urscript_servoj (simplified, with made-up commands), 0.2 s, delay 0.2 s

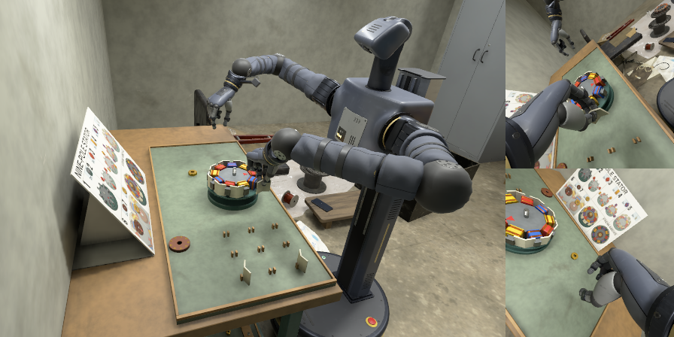R joints 123 77 -113 121 -93 59 -156, 480 -289 175, 0 0 -100, 92 39 0, 20, tips 15 22 124, 15 72 126, 6 44 74, -10 40 66, -21 39 59. L joints 104 52 -102 110 128 -50 -45, 455 92 155, 0 -15 -99, -1 99 -15, 0, tips 15 -40 123, 24 -52 125, 7 -51 125, -10 -43 56, -22 -42 51. Torso joints 620. Base. Camera 795 808 628, -34 -81 -48, -93 34 9
right: servoj([2.1465, 1.3441, -1.9718, 2.1197, -1.6260, 1.0385, -2.7248])
right: rq_move(201)
right: set_thumb([0.015, 0.022, 0.124])
right: set_index([0.015, 0.072, 0.126])
right: set_middle([0.006, 0.044, 0.074])
right: set_ring([-0.010, 0.040, 0.066])
right: set_little([-0.021, 0.039, 0.059])
left: servoj([1.8120, 0.9082, -1.7740, 1.9171, 2.2414, -0.8738, -0.7883])
left: rq_move(255)
left: set_thumb([0.015, -0.040, 0.123])
left: set_index([0.024, -0.052, 0.125])
left: set_middle([0.007, -0.051, 0.125])
left: set_ring([-0.010, -0.043, 0.056])
left: set_little([-0.022, -0.042, 0.051])
set_torso([0.620])
set_base([0.000, 0.000, 0.0000])

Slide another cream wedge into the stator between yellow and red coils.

right: servoj([2.1525, 1.3438, -1.9674, 2.1168, -1.6163, 1.0460, -2.7288])
right: rq_move(203)
right: set_thumb([0.015, 0.023, 0.124])
right: set_middle([0.006, 0.043, 0.074])
right: set_ring([-0.010, 0.040, 0.065])
left: servoj([1.6695, 0.5492, -1.6277, 1.6043, 2.4641, -1.2254, -1.2701])
left: set_thumb([0.016, -0.051, 0.119])
left: set_index([0.022, -0.047, 0.123])
left: set_middle([0.006, -0.044, 0.121])
left: set_little([-0.021, -0.042, 0.051])
set_torso([0.616])
set_base([0.000, 0.000, -0.0004])
